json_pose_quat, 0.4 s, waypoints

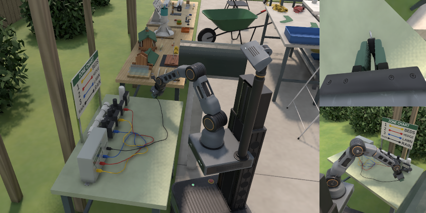R 312 -505 911, 20 -41 -89, -90 -44 0, 13. Base. Camera 752 1290 2061, -21 -80 -56, -97 25 2
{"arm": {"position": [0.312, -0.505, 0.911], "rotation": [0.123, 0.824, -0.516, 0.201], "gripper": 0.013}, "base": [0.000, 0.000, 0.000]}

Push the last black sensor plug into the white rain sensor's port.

{"arm": {"position": [0.387, -0.482, 0.905], "rotation": [0.070, 0.926, -0.297, 0.224], "gripper": 0.000}}
